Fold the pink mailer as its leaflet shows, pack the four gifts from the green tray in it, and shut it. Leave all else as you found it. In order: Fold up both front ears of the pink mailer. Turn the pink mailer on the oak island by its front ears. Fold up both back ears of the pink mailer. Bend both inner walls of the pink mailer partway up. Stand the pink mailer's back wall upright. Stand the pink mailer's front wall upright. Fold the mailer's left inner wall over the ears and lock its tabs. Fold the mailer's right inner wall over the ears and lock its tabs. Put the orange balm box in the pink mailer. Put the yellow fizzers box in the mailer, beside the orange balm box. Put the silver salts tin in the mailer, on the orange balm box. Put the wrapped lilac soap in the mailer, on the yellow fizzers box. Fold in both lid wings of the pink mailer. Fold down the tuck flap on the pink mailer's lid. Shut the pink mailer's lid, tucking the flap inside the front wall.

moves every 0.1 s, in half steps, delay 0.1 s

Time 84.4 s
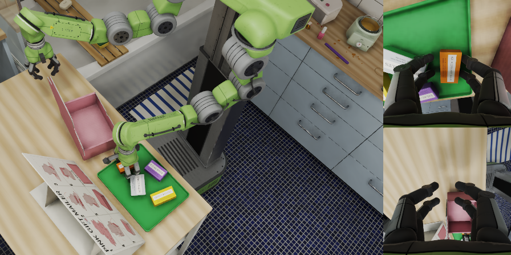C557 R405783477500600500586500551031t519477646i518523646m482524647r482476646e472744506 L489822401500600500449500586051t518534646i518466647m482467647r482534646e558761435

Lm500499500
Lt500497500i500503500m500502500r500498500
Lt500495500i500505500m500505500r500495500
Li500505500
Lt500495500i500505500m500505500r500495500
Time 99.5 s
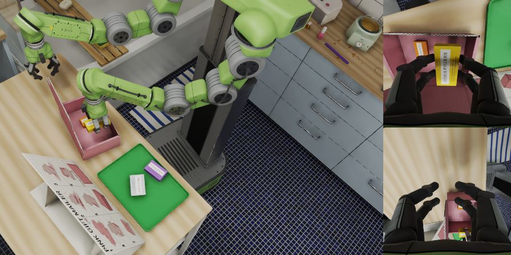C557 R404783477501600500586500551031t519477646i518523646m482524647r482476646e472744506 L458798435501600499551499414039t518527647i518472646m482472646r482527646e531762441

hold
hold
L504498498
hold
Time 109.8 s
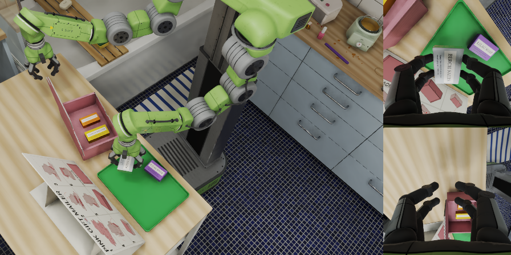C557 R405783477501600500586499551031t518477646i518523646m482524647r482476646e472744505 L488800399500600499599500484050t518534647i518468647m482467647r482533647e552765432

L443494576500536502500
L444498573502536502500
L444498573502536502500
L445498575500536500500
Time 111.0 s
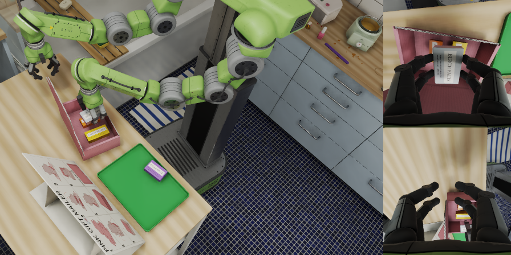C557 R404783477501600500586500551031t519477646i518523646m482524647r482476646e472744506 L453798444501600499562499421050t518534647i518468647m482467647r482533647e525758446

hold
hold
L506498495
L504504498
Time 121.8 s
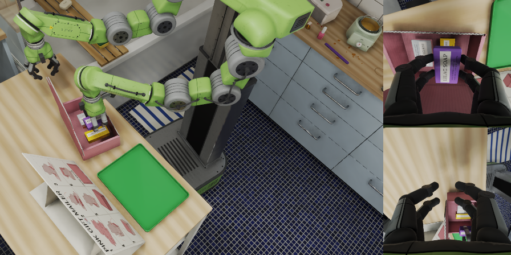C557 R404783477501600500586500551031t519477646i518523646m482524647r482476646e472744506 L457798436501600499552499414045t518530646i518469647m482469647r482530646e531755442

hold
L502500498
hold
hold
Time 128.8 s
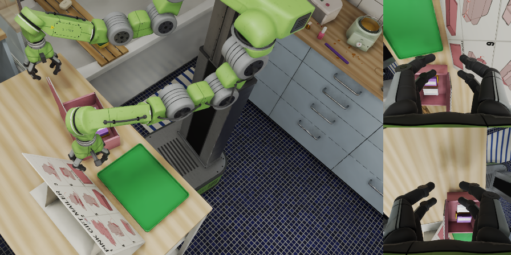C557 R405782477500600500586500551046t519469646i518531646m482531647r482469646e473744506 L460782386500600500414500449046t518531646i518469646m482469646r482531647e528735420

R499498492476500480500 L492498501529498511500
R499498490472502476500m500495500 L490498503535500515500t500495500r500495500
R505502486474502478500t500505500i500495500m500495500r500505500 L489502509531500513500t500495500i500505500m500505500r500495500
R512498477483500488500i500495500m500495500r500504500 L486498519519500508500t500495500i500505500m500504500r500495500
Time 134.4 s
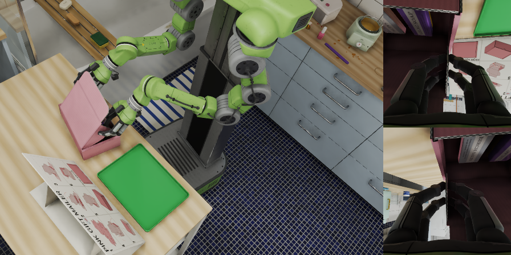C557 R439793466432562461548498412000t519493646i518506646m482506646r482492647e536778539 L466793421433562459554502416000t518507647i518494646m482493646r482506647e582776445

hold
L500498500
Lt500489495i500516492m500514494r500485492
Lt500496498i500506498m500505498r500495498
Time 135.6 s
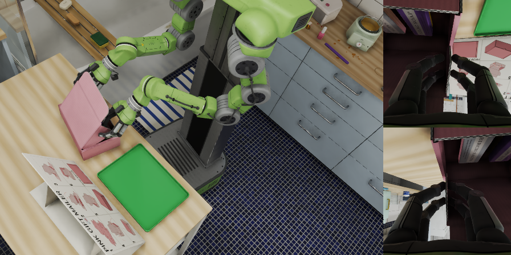C557 R438793466432562461549498413000t519493646i518506646m482506646r482492647e535778539 L466793421433562459554502416017t518518647i518485647m482484647r482516647e582776445

Lt500507500r500509500
Li500495500
hold
Lt500499500
L504496502
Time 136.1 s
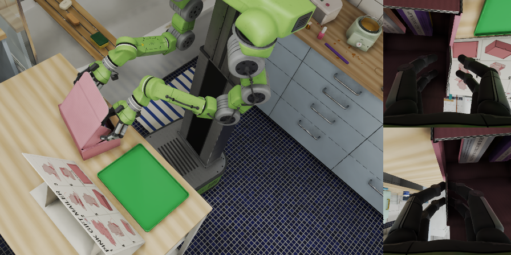C557 R438793466432562461549498413000t519493646i518506646m482506646r482492647e535778539 L466793421433562459554502416039t518528647i518473647m482473647r482527646e581776445

L521478510500502498500
L538458523498504496500
L547446530495510492500
L543442534491516487500
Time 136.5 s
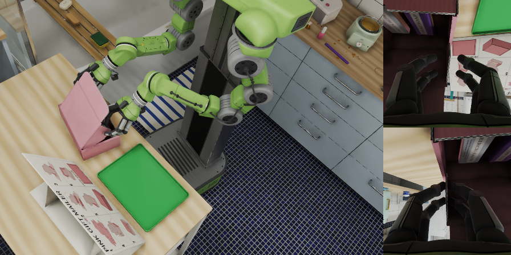C557 R438793466432562461549498413000t519493646i518506646m482506646r482492647e536778539 L471788424433562459552500415039t518527646i518473647m482473647r482527646e584775445

L532436545475536472500
L519432556460556455500
Rt500515492i500481490m500482490r500518490 L508430564451568446500
L501434560449570446500
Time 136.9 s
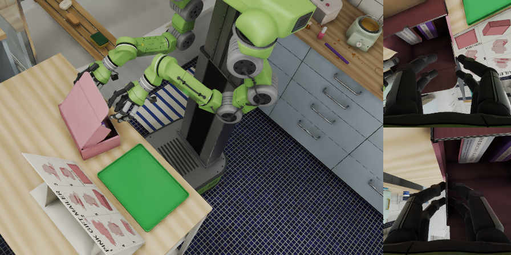C557 R438793466432562461549498413000t519493646i518506646m482506646r482492647e535778539 L476776432436568464530479407039t518527646i518473647m482473647r482528647e583771444

L490444543453568452500
L478458524458562460500
L471468509463560467500
L468472505463560469500
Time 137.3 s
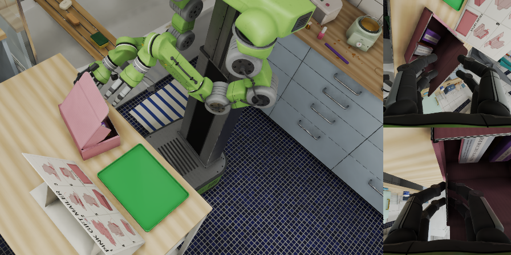C557 R438793466432562461549498413000t519493646i518506646m482506646r482493646e535778539 L475765441445577468474448419039t518527646i518473647m482473647r482528647e570761447

L468474503463560469500
L470474503467554473500
L480484502480536484500
hold
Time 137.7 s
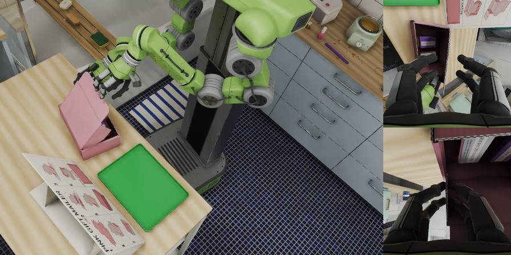C557 R438793466432562461549498413000t519493646i518506646m482506646r482493646e535778539 L467760442450581470432441455039t518527646i518473647m482473647r482528647e562753449

L502498500498502500500
hold
hold
L493514495498500502500t500498500i500503500m500503500r500497500
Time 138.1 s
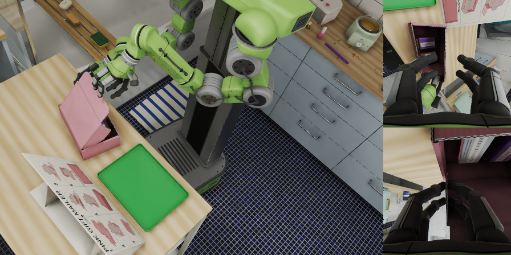C557 R438793466432562461549498413000t519493646i518506646m482506646r482493646e535778539 L467759443450581470430441458039t518527646i518473647m482473647r482528647e561752449

L487526489496500504500t500495500i500505500m500505500r500495500
L483532488497500508500i500505500m500505500
Rr500517492 L483532490497500508500t500495500i500505500m500505500r500495500
L483534490495500509500t500495500i500505500m500505500r500495500
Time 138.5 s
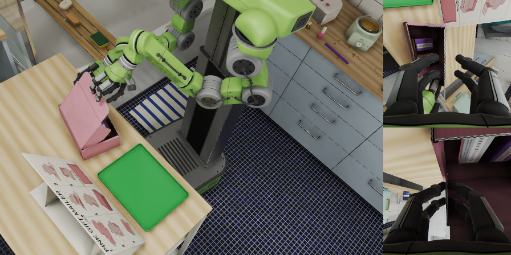C557 R438793466432562461549498413000t519493646i518506646m482506646r482493646e535778539 L464764441447579468433438460030t518523646i518477647m482477647r482523646e561755448

L483532488495500509500i500505500m500505500r500495500
L483532490497500508500t500496500i500505500m500505500r500495500
L485530489497500506500t500496500i500505500m500505500r500495500
L491518493t500496500i500505500m500505500r500495500
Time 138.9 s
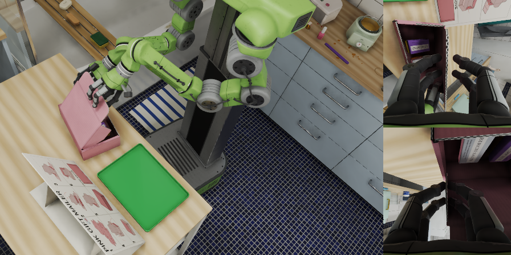C557 R438793466432562461549498413000t519493646i518506646m482506646r482492646e535778539 L460770439443575466436434461020t518518646i518482647m482482647r482518647e562760448

Lt500496500i500505500m500505500r500495500
L502500500500500502500t500496500i500506500m500505500r500495500
Lt500496500i500506500m500505500r500495500
Lt500496500i500506500m500506500r500495500
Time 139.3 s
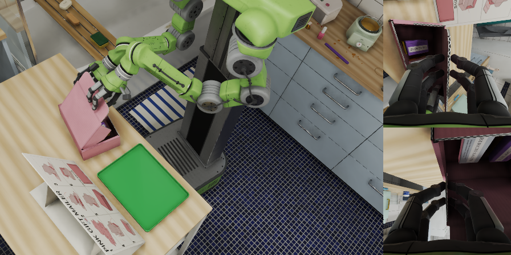C557 R438793466432562461549498413000t519493646i518506646m482506646r482492646e535778539 L459773438442574465437432462008t518513646i518488647m482488647r482512647e563761448

Lt500496500i500501499m500506499r500495500
Lt500496500i500500499m500500499r500495500
Lt500496500r500495500
Lt500499500i500502499m500503499r500499499
Lt500496498i500510497m500511496r500492496
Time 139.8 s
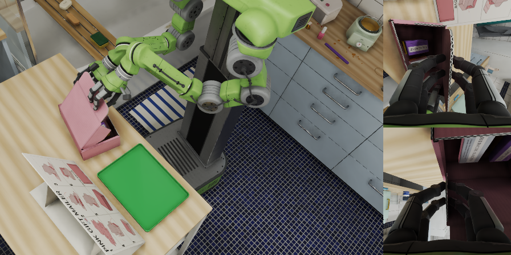C557 R438793466432562461549498413000t519493646i518506646m482506646r482492646e535778539 L459773438442574465437432462002t518507647i518489647m482489647r482506647e563761448

Lt500492495i500517492m500519492r500486492
Lt500488493i500520490m500522489r500481489
Lm500520490r500481490
Li500518491
L502496500
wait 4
L502496500
L502494500
hold
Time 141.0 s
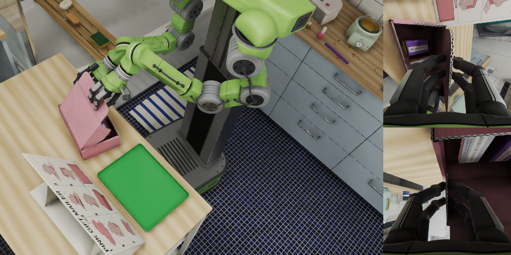C557 R438793466432562461549498413000t519493646i518506646m482506646r482492646e535778539 L459773438442574465437433462000t518506645i518492646m482492646r482506646e563761448

hold
hold
L506500501491500515500
L506502501482500528500
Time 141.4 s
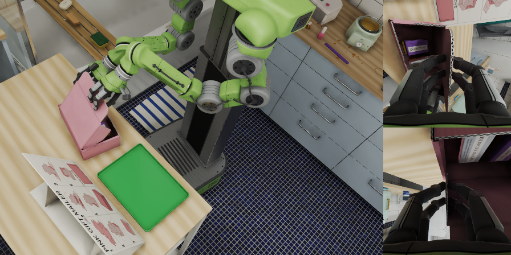C557 R438793466432562461549498413000t519493646i518506646m482506646r482492646e535778539 L459773438442574465437433462000t518506645i518492646m482492646r482506646e563761448

L508504503479500534500
L508502503479500536500
L506504503481500534500
L506504503481500532500
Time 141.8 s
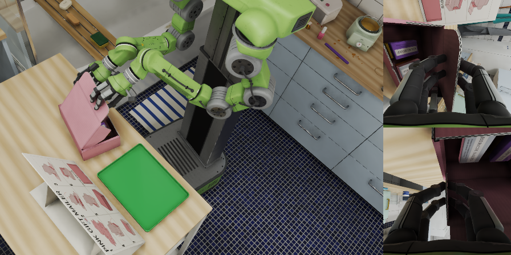C557 R438793466432562461549498413000t519493646i518506646m482506646r482493646e535778539 L459773438427552456455415473000t518507646i518492646m482492646r482506646e573767446

L506506501483500530500t500488494i500517492
L506506501484500528500
R502502500 L504506502484500528500
L504506504484500528500
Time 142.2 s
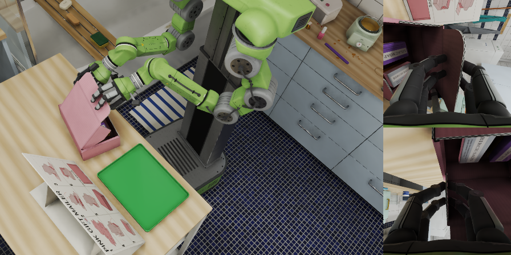C557 R438793466432562461549498413000t518493646i518506646m482506646r482493646e535778539 L460774438419532451473405483000t518508646i518493645m482492646r482507647e581771444

L504506504484500528500
L504506502484500526500
L502502502490500517500i500516493m500519491r500479488
hold
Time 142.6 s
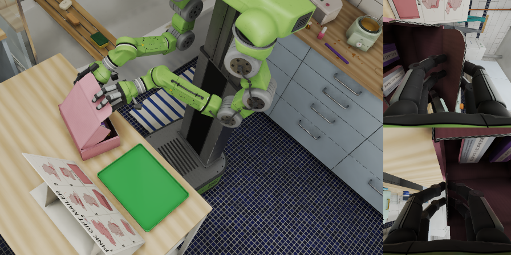C557 R438793466432562461549498413000t519493646i518506646m482506646r482493646e535778539 L460775438415513450489401494000t518508646i518492645m482492646r482507647e585774442

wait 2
Rt500508497i500490496m500491496r500509497 L502498500
Rt500501500i500499500m500499500r500501500
Rt500499500i500501500m500501500r500499500
Rt500499500i500502500m500501500r500499500
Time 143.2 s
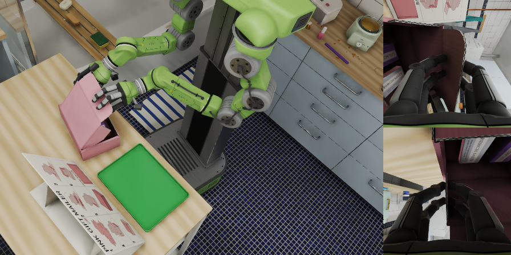C557 R438793466432562461549498413000t519492647i518507647m482507647r482492647e535778540 L461775439414512450490401494000t518508646i518492646m482492646r482507647e585775442

Rt500498499i500502499m500502499r500498499
Rt500498499i500503499m500502499r500497499
Rt500491500i500509500m500510500r500491500
Rt500484499i500514500m500514500r500486500
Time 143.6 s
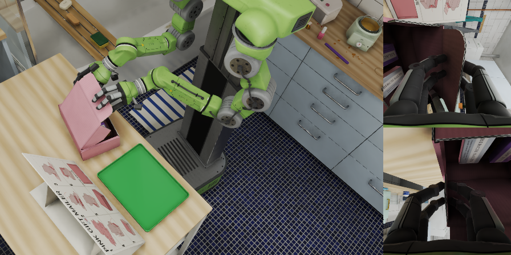C557 R438793466432562461549498413004t518489646i518509646m482509646r482490646e535778540 L461775438414512449490401494000t518508646i518493646m482492646r482507647e585775442

Rt500478499i500518501m500518501r500483501
Rt500481499i500520500m500519500r500482500
Rt500486500i500518500m500518500r500483500
Rt500494501
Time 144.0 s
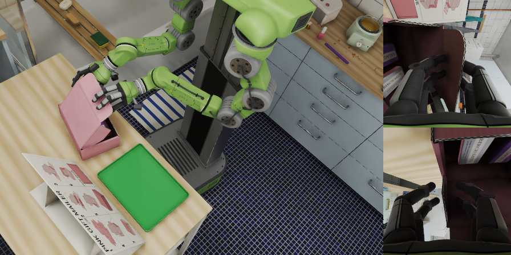C557 R438793466432562461549498413043t518467646i518526647m482526647r482473647e535778540 L461775438414511449490401494000t518508646i518493646m482492646r482507647e586775442

Ri500507500
hold
hold
hold
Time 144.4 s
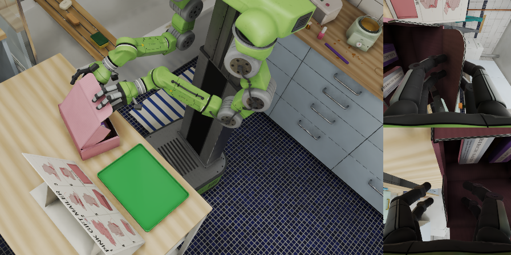C557 R438793466432562461549498413061t518461647i518538647m482538646r482462647e535778540 L461775438414511449490401494000t518508646i518493646m482492646r482507647e585775442

R513498509500498500500
R536494523502496500500
R546492538506498499500 Li500515494m500518492
R540490547508500497500
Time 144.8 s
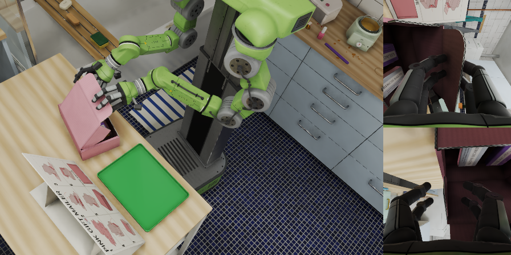C557 R443793469433562460550499413061t518461647i518539647m482538646r482461647e538777542 L460775438414511450490401494000t518508646i518493646m482492646r482507647e585775442

R514490561513504493500 L502500502497498506500
R475490579523510488500 L502502500493498511500
R451486577531504485500 L502506500489500515500
R447478553537488485500 L502508500490500517500
